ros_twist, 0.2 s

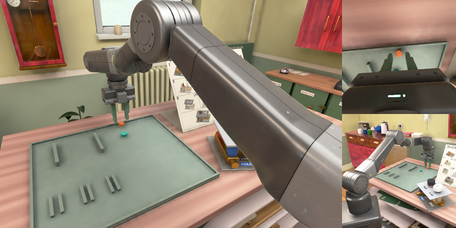R 662 452 45, 0 0 -100, 54 -84 0, 35. Base. Camera -36 252 418, 89 1 -45, 3 -100 3

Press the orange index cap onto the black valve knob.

twist: {linear: {x: 0.001, y: 0.001, z: -0.054}, angular: {x: 0.00, y: 0.00, z: 0.00}}
gripper: {position: 0.035}
cmd_vel: {linear: {x: 0.000, y: 0.000}, angular: {z: 0.00}}
